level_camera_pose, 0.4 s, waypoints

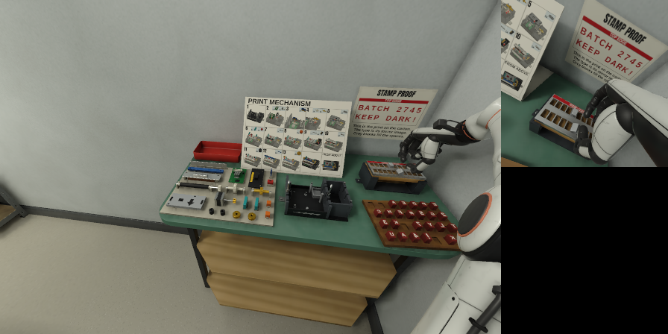R 557 434 581, -14 99 3, 15 -1 99, 8, tips 24 46 155, 25 88 157, 9 62 105, -14 57 94, -31 56 83. Base. Camera 535, 0 60 80, 100 0 0
R639608395486599503515499599008t500500500i500500500m500500500r500500500l500500500 B500500500

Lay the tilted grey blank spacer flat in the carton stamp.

R636612394479598504514500599008l501499502 B500500501
